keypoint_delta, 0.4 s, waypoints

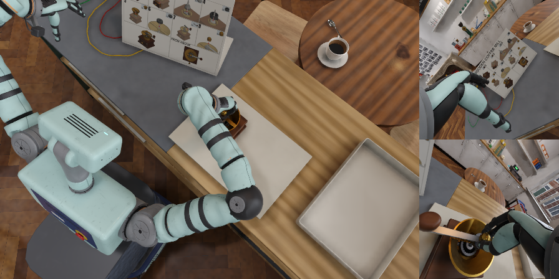R 49 908 384, 1 100 0, 94 -1 34, 13, tips 14 24 104, 20 49 105, 3 50 105. L -386 702 555, 0 100 0, -56 0 -83, 81, tips 13 10 103, 18 -89 104, 3 -90 105. Base. Camera 1073, 0 95 30, 100 0 0

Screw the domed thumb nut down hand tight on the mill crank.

R499500502509500506487500491t502527489i496483492m501490495 L500500501 B500500500
